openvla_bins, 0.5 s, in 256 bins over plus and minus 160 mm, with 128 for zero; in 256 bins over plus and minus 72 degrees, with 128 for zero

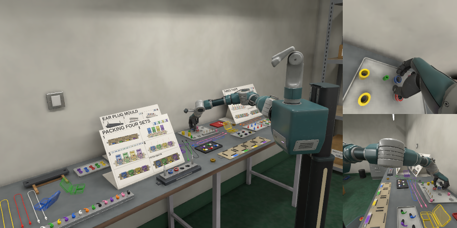R 165 109 1913, 4 96 27, -29 -25 92, 36, tips 15 21 124, 24 72 125, 7 73 126, -10 40 66, -21 39 59. Base. Camera 668, -5 -96 -27

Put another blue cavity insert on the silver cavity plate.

128 128 128 128 128 128 52 128 135 128 128 122 128 128 120 127 128 128 128 128 128 128 128 128 128
